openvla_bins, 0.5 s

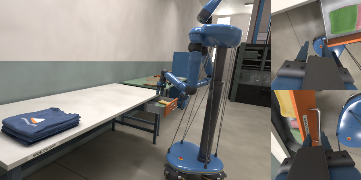R 500 133 1915, -51 76 41, 77 61 -19, 32. L 246 38 1713, -19 94 27, 79 -1 61, 46. Base. Camera 1266, 7 -98 -20

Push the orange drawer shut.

124 151 131 122 140 141 86 128 128 128 128 128 128 125 128 128 128
